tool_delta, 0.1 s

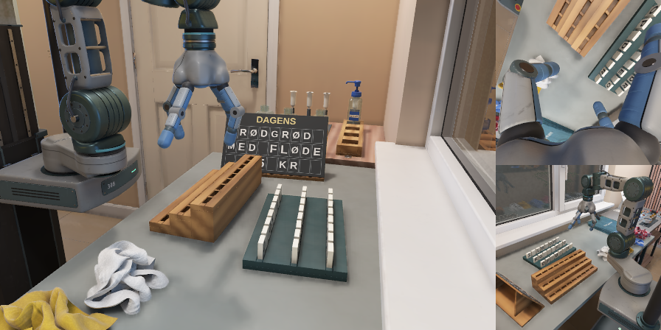R -85 189 714, 1 100 -2, 91 -2 -42, 93, tips 0 -56 157, 123 0 138, 0 56 158, -124 0 138. Base. Camera 449, 0 33 94, 100 -1 0

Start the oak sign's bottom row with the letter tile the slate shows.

R540549514498501540502t500499500i501500499m500501500r500500501 B500500500
